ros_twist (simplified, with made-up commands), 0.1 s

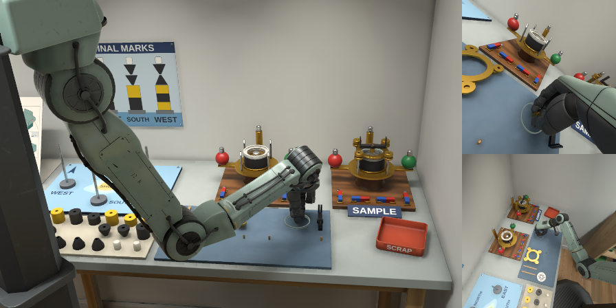R 637 -88 37, 0 0 -100, 85 52 0, 4, tips 19 43 148, 31 68 150, 8 66 149, -13 51 68. Base. Camera -397 -781 878, 66 59 -46, 64 -76 -6

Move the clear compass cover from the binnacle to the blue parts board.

twist: {linear: {x: 0.000, y: 0.000, z: 0.016}, angular: {x: 0.00, y: 0.00, z: 0.00}}
gripper: {position: 0.006}
thumb: {thumb_x: 0.000, thumb_y: 0.000, thumb_z: 0.000}
index: {index_x: -0.005, index_y: 0.010, index_z: 0.001}
middle: {middle_x: 0.000, middle_y: 0.000, middle_z: 0.000}
ring: {ring_x: 0.000, ring_y: 0.000, ring_z: 0.000}
cmd_vel: {linear: {x: 0.000, y: 0.000}, angular: {z: 0.00}}
